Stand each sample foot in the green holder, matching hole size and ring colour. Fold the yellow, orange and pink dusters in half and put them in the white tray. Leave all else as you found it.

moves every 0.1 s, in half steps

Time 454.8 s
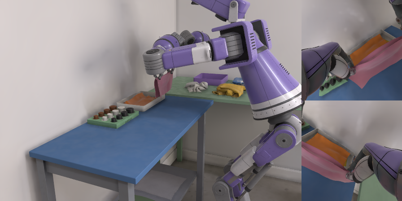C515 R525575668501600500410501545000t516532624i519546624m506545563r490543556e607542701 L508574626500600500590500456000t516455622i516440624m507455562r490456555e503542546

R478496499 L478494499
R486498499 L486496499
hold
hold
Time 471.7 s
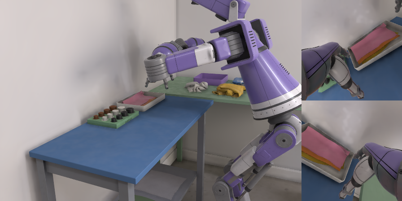C515 R519586677500600500411500545071t515488623i515604624m507544574r490540566e608547701 L505584616500600500590500456072t514512622i515394623m507457574r490460566e505546533

R540498485 L513500487
R538498486 L513500487
R537498487 L512502488
R535498488 L510502489
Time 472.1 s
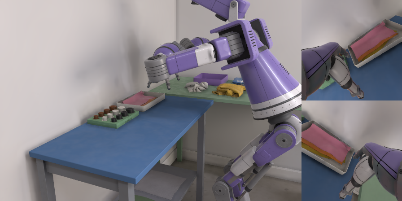C515 R528585674500600500410500545071t515488623i515604624m507544574r490540566e614547702 L508584614500600500590500456072t514512622i515394623m507457574r490460566e505546531

R533498489 L510502489
R529500490 L509500492
R527500491 L509500492
R523500491 L508502493
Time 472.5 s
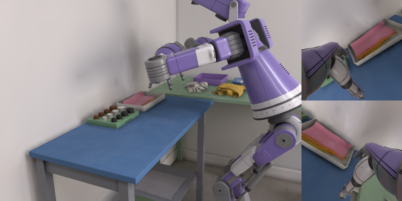C515 R534585672500600500411500545071t515488623i515604624m507544574r490540566e619546703 L510585612500600500590500456072t514512622i515394623m507457574r490460566e505547530

R516500492 L506502494
R510500497
hold
hold
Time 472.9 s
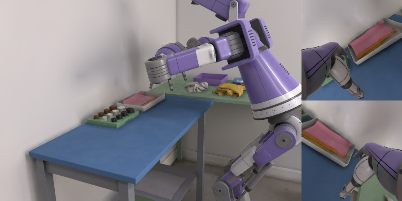C515 R537585671500600500410500545071t515488623i515604624m507544574r490540566e621546703 L511585611500600500590500456072t514512622i515394623m507457574r490460566e505547530

hold
hold
hold
hold
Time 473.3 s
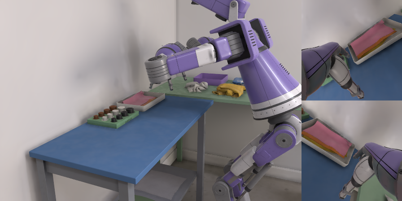C515 R537585671500600500410500545071t515488623i515604624m507544574r490540566e621546703 L511585611500600500590500456072t514512622i515394623m507457574r490460566e505547530

hold
hold
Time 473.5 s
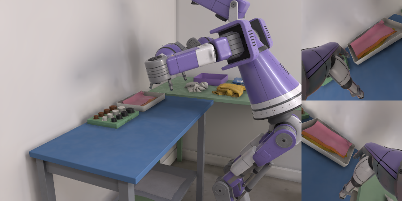C515 R537585671500600500410500545071t515488623i515604624m507544574r490540566e621546703 L511585611500600500590500456072t514512622i515394623m507457574r490460566e505547530

hold
hold
hold
hold
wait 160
done
